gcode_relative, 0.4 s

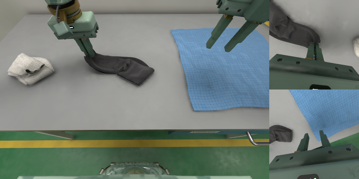R 495 -218 288, 0 2 -100, -26 -97 -2, 36. L 558 158 202, 0 -6 -100, 1 100 -6, 4. Base. Head 0 60. Camera 256 0 473, 50 0 -87, 0 -100 0

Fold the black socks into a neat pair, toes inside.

T2 G91 G1 X-0.8 Y-13.0 Z14.4 A3.3 B0.1 C-1.5 S0.0
